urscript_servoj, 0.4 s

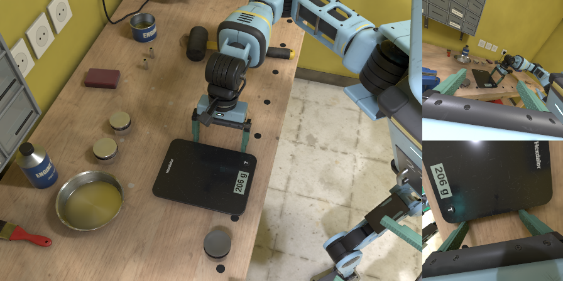R joints 132 89 -106 126 -89 76 -10, 396 -395 901, 14 16 -98, 72 -69 -1, 110. L joints 67 30 -20 141 -103 58 15, 391 35 1134, 27 -96 -7, -94 -28 21, 110. Torso joints 385. Camera 704 127 1741, -28 -52 -81, -88 48 -1
servoj([2.3070, 1.5596, -1.8516, 2.1908, -1.5489, 1.3257, -0.1767]) # right
rq_move(0) # right
servoj([1.1609, 0.5304, -0.3527, 2.4658, -1.8015, 1.0086, 0.2657]) # left
rq_move(0) # left
set_torso([0.385])

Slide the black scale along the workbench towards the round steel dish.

servoj([2.3107, 1.5617, -1.8443, 2.1905, -1.5431, 1.3303, -0.1801]) # right
servoj([1.1603, 0.5306, -0.3525, 2.4657, -1.8008, 1.0082, 0.2648]) # left
